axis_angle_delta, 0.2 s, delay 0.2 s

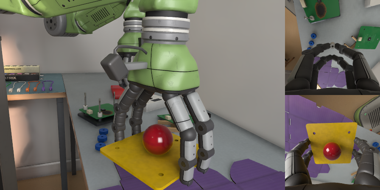R 589 -255 114, 0 0 -100, -85 52 0, 110, tips 19 -64 148, 18 62 147, -18 62 147, -18 -64 147. L 471 42 127, 6 -7 -100, 72 70 0, 8, tips 18 12 146, 18 -12 146, -18 -6 146, -18 4 146. Base. Camera 632 -545 270, -22 94 -26, 97 24 4

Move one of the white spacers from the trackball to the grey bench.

right position: -0.1 0.0 0.1; gripper: 9.6; thumb: 0.0 1.8 0.2; index: 0.0 -2.8 0.2; middle: 0.0 -2.8 0.2; ring: 0.0 3.1 0.2
left position: 2.4 -2.5 -6.5; rotation: -0.54 -0.84 -0.01 0.6; gripper: 0.0; thumb: 0.0 -1.0 -0.5; index: 0.0 1.5 -0.7; middle: 0.0 1.4 -0.6; ring: 0.0 -1.5 -0.7
base: 0.0 0.0 0.0
